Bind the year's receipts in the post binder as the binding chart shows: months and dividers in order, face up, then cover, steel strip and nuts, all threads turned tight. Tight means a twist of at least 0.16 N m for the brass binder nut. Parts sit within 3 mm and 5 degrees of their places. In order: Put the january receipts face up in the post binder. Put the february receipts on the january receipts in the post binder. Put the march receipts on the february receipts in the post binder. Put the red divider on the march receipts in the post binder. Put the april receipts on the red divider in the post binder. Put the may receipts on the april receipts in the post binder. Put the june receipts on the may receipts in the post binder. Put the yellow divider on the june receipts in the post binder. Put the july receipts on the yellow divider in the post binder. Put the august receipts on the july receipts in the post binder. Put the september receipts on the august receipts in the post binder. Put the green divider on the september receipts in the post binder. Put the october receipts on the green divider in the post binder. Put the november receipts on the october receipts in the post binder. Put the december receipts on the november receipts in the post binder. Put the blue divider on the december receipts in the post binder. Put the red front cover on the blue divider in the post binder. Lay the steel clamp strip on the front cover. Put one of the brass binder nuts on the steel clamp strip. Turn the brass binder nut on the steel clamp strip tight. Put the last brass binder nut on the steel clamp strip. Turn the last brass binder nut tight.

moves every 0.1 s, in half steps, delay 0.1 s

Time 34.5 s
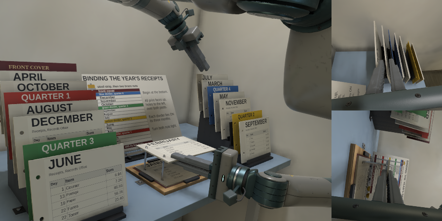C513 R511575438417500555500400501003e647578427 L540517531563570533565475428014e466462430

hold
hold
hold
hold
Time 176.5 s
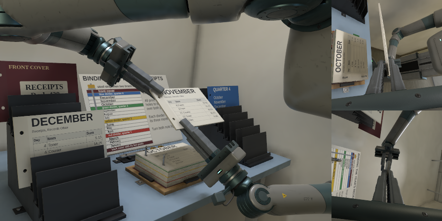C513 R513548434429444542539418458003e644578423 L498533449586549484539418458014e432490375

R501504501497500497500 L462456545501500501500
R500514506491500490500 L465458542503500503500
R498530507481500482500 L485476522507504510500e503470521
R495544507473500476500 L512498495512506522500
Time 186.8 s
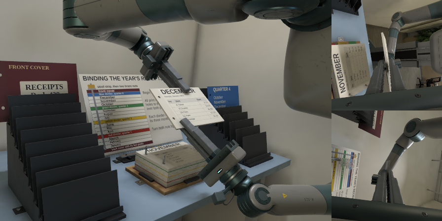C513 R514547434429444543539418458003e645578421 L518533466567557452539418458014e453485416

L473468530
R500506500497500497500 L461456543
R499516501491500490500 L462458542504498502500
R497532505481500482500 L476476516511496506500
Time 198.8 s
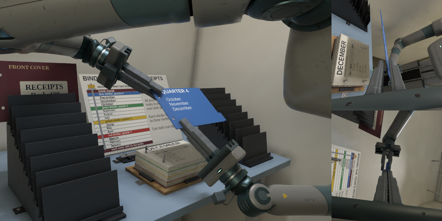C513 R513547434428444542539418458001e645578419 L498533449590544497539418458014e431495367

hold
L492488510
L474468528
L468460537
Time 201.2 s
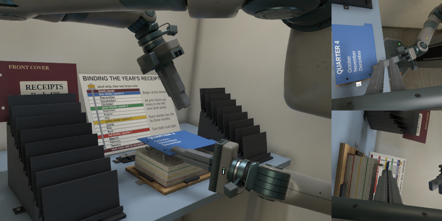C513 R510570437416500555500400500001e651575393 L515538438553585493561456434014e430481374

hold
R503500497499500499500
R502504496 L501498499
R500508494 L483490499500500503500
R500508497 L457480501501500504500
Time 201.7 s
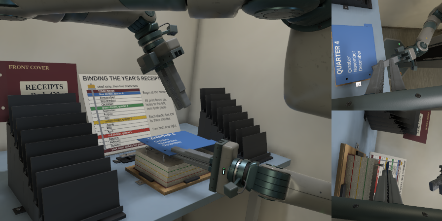C513 R510570437416500555500400500001e651575393 L515538438553584493561456434014e430481374

R501510499 L423466504501502507500e492468473
R501514499 L398456506501502510500e491462465
R501514499 L379448506502502511500e491456463
R501512499 L372444507501502513500
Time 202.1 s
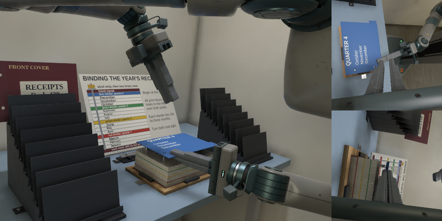C513 R510573437416501555500400500001e651575393 L502533439549587493562459433014e429475368

R503506500 L371444506501502513500
L369446507501504513500
R503500500 L368448506502504514500
L368448506504504513500
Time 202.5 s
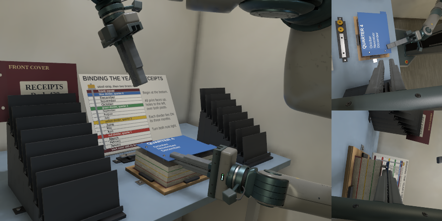C513 R510574437416501555500400500001e651575393 L482525440544589493563463432014e428471364

L368450506501502513500
L366452507501502513500
L366456507501502513500e502472509
L365458508501502513500e505468514
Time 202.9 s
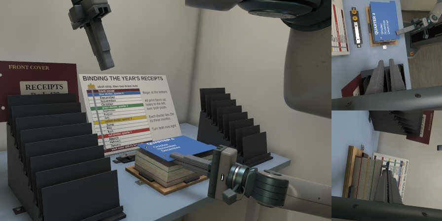C513 R510574437416501555499400500001e651575393 L458517441538592494564468430014e428467362

L365460508502502511500
L365462508502502511500
L376466506501502510500e510464532
L395472506501502510500e509462535
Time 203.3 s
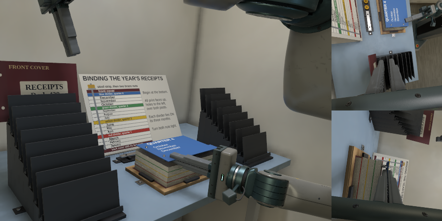C513 R510574437416501555499400500001e651576393 L435510442534594494565473429014e428462364

L430480503500502508500e508470527
L464488502
hold
hold
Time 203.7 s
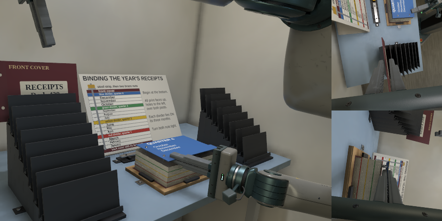C513 R510574437416501555499400500001e651575393 L421506443530595494565475429014e430457369

hold
L506514497
L509530495
L510546491501500501500
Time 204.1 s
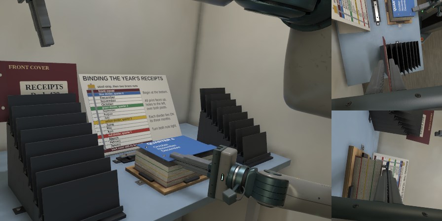C513 R510574437416501555499400500001e651575393 L420507443529595494566475429014e430457369

L512552489
L512554489
L512550489
L512542492
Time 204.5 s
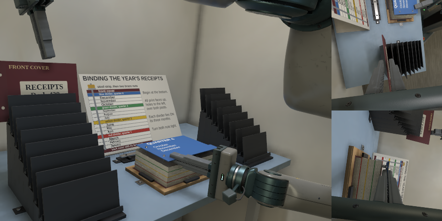C513 R510574437416501555499400500001e651575393 L421515442529596494566476428014e428461365

L510534493
L507520496
hold
hold
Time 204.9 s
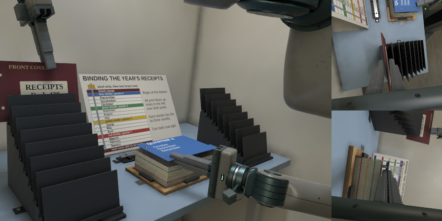C513 R510574437416501555499400500001e651575393 L423522441529596494566476428014e428464363

hold
R503494500500500500513 L503496500500500500486
R504492499 L503494500
R513492496 L500478503
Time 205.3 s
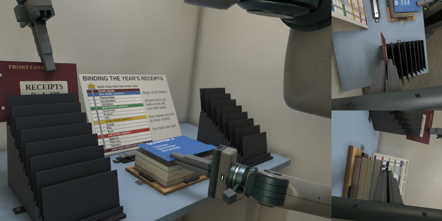C513 R510574437416501555499400500014e651575393 L423523441529596494566476428003e428465363

R523494493 L495456507
R533496489 L489420515
R538498485 L490394522
R539498487 L509390540e518442559
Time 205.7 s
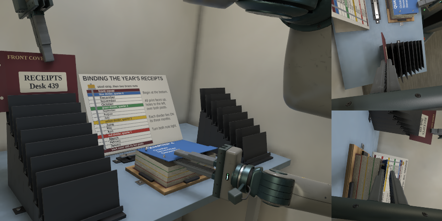C513 R513573436416501555499400501014e654574392 L421514442529596495566476428002e428462365

R537496488501500501500 L534404558e526428565
R528488489507500507500 L564436574e527442569
R517476492516500515500 L586464587
R507462493524500524500 L600486590
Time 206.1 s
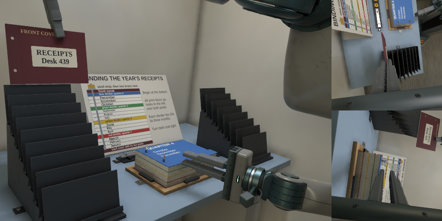C513 R519572433416498555501400499014e660573392 L427500452529596494566476428002e432451375

R503450492531500529500 L604494592
R505444490535500533500 L605496594500500500500
R506440486536500535500 L607494592
R509440486536500535500 L610496590499500499500
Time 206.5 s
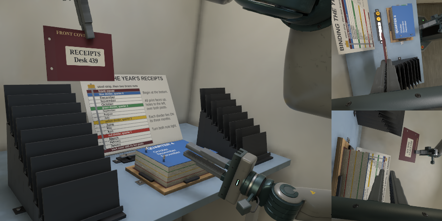C513 R519565432419475553517403481014e659575405 L444499468528596494566476428002e437449388

R511442485536500535500 L613504581497500497500e546496585
R509450486532500530500 L618524550491500490500
R508460488527498524500 L622544517481500482500
R503474492516498515500 L625560487474500475500
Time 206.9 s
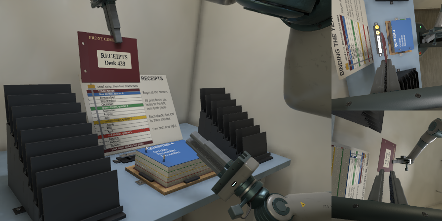C513 R521556430426450546534414462014e653577417 L463501481531594490565471429002e444449402

R503488495510500508500 L622566471470500473500
L621568464469500471500
L621570461469500471500
L621570461468500470500
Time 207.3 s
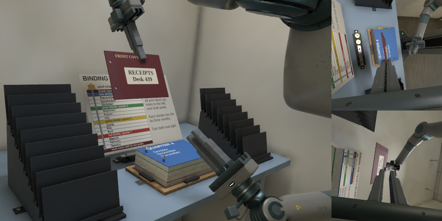C513 R521553429429444542539418457014e651577421 L484513477546585475558450436002e446458408

L620570463468500470500e520578531
L620568463468500470500e522576531
R499496501 L617566462469500471500
R490490507 L602558467473498476500
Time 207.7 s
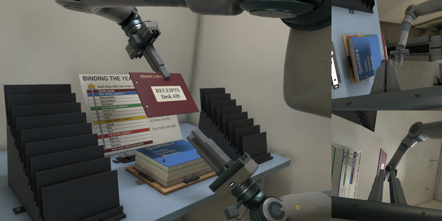C513 R521553429429444542539418457014e650577421 L504525470559570460548429448002e449471413

R479480513 L584546473478498479500
R472474517 L552528483485500486500
R468472518 L526512490493500493500
R471476515 L510502496
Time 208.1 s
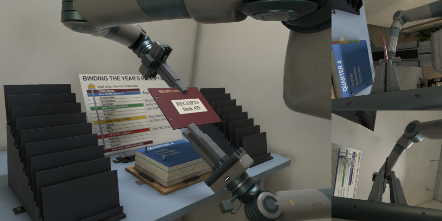C513 R517550432429444542539418457014e648578422 L517533467567557452539419457002e452482416

R478480512
R487488506 L501498499
hold
hold
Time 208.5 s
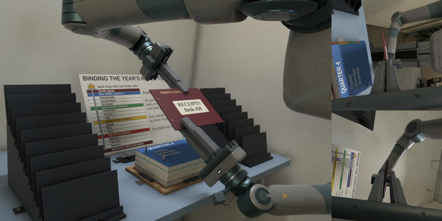C513 R513547434429444542539418457014e645579422 L518533466567557452539418457002e453483416

hold
hold
R504498499500500500486
hold
hold
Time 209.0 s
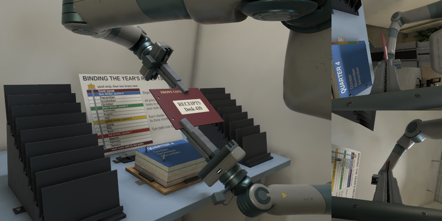C513 R513548434428444542539418458002e644579422 L518533466567556452539418458002e453483417

hold
hold
R501498499
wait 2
L501498499501500501512
hold
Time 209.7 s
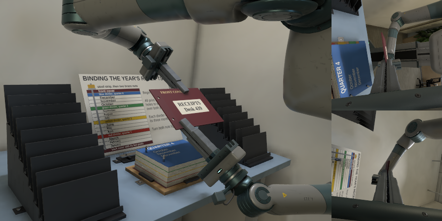C513 R513548434428445542539418458002e645579422 L518533466567556452539418458007e453483416

hold
hold
R501498499 L492488510
L473466530
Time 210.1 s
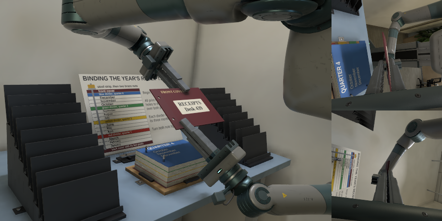C513 R513548434429444543539418458002e645579422 L517533466567557453539418458014e452483416

R500504500496500496500 L462454542
R500516503489500491500 L465456542501500501500
R497530505481500482500 L478476514511498506500
R494544505473500476500 L493498477522496513500
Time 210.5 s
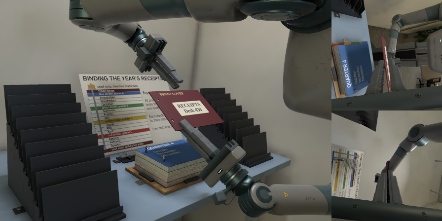C513 R513549435427449545536415461002e645579421 L512527473567557453540419457014e455480420

R493554507469500471500 L503518438532492517500
R491558505466500468500 L511530410537490518500
R493558507465500467500 L514534396539490519500e413484364
R494560508465500467500e511480380 L517536388537492518500e424484364
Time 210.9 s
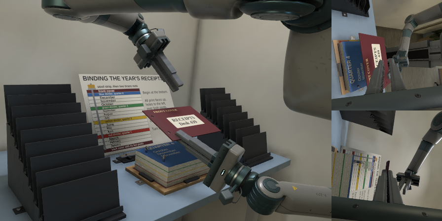C513 R511559436420471552520405478002e650578410 L512530463562571467549432446014e445476408

R495558507468500470500 L519536383536492519500
R500550506472500474500 L521538382534492517500
R500536503478500482500 L517530399529492514500
R501518501488500489500 L512518436519496507500
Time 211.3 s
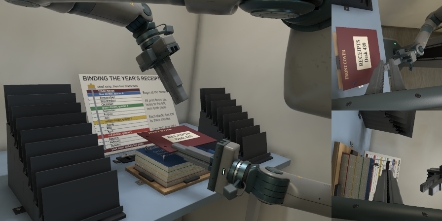C513 R510568437417495555503400496002e651575390 L514537444554583487559451436014e433474384

L509508471508498503500
L506502492
L504500499
hold
